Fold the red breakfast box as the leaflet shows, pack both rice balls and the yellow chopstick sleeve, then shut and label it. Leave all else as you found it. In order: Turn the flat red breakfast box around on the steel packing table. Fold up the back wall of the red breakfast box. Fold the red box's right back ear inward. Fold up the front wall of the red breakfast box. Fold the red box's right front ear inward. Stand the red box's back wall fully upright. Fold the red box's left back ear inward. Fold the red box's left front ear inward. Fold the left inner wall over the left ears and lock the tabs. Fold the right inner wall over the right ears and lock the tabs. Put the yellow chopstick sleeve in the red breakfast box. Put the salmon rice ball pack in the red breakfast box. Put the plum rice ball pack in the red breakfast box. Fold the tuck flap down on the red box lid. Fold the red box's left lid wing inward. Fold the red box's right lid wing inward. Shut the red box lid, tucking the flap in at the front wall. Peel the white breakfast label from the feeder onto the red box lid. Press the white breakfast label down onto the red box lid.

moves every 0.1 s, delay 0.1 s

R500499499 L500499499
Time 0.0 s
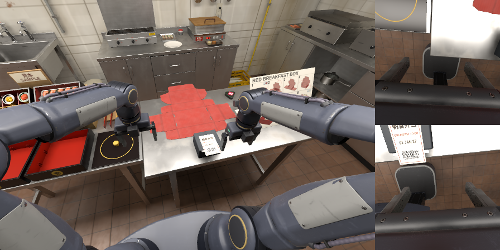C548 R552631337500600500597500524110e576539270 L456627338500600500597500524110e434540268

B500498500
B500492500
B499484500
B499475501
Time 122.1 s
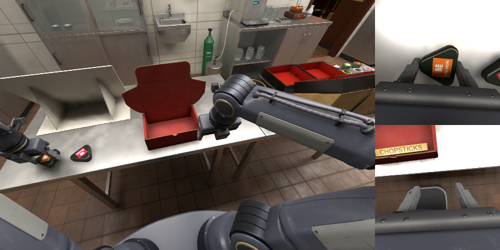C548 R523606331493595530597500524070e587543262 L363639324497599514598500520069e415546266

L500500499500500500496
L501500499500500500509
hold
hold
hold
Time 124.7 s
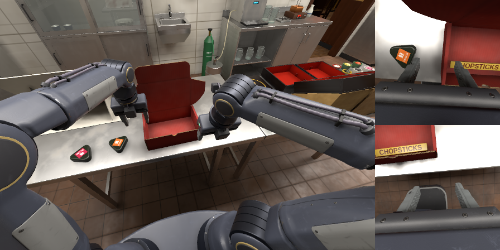C548 R523606330493595530597500524070e586543262 L453613352496599513597500524064e444539268

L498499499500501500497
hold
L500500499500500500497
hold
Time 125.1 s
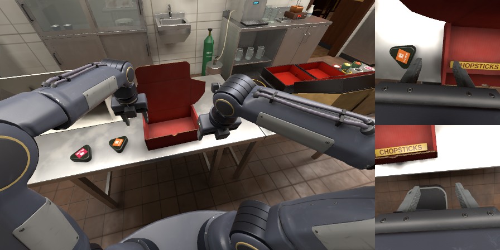C548 R523606331493595530597500524070e587543262 L453613352496599513597500523058e444539269

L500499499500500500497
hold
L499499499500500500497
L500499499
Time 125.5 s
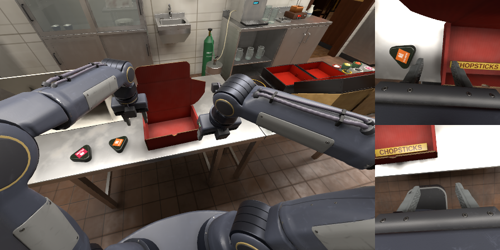C548 R523606331493595530597500524070e587543262 L453613352496599513597501524052e444539269

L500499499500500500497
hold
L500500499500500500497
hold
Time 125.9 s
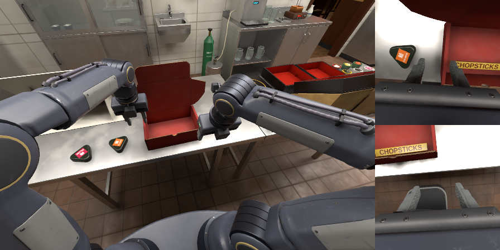C548 R523606331493595530597500524070e587543262 L453613352496599513597501524046e444539269

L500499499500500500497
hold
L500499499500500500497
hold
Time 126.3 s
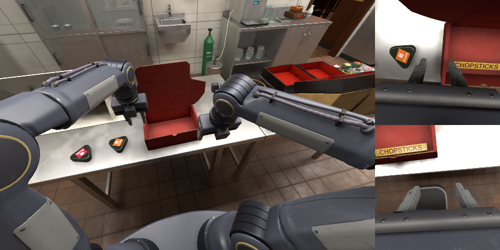C548 R523606331493595530597500524070e587543262 L453613352496599513597501524040e444539269

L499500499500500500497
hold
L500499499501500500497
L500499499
